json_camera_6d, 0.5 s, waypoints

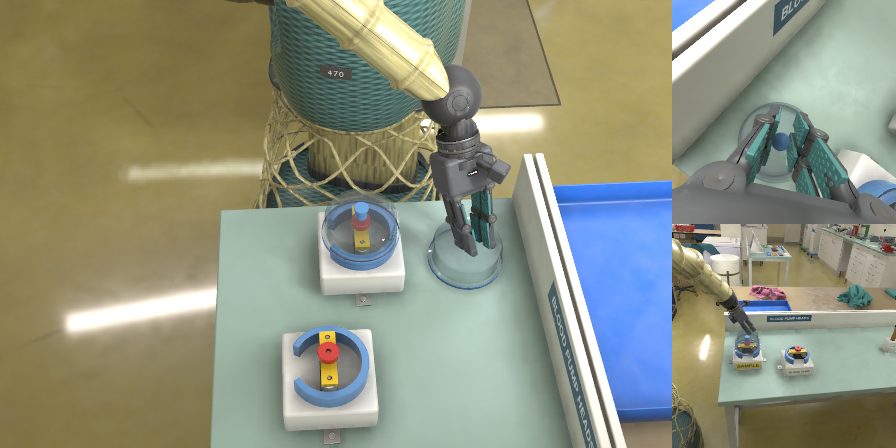R 213 20 1229, 22 88 43, -90 35 -26, 19. Camera 1065, 0 -61 -80
{"arm": {"position": [0.213, 0.020, 1.229], "rotation": [0.379, 0.331, -0.864, -0.900, 0.350, -0.261], "gripper": 0.019}}

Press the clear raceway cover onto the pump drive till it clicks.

{"arm": {"position": [0.207, 0.018, 1.155], "rotation": [0.353, 0.338, -0.872, -0.913, 0.327, -0.243], "gripper": 0.001}}
